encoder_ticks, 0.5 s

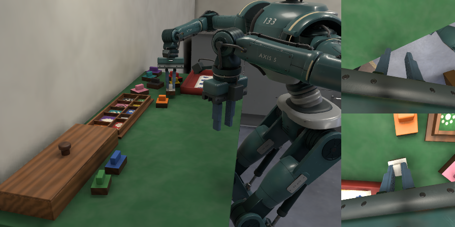R joints 78 69 -87 116 -88 72 -38, 399 -249 53, 3 26 -96, 99 -10 0, 15. L joints 82 82 -73 129 95 -97 -13, 329 329 140, 0 -1 -100, -87 -50 1, 31. Torso joints 315. Base. Camera 547 1057 490, -10 -91 -40, -99 11 0
2936,2832,1058,3372,1045,2870,1610,15,2978,2982,1216,3513,3129,940,1897,31,315,0,0,2048

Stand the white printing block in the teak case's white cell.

2996,2709,1103,3307,1074,2944,1713,0,2978,2982,1217,3513,3129,940,1897,31,315,0,0,2048
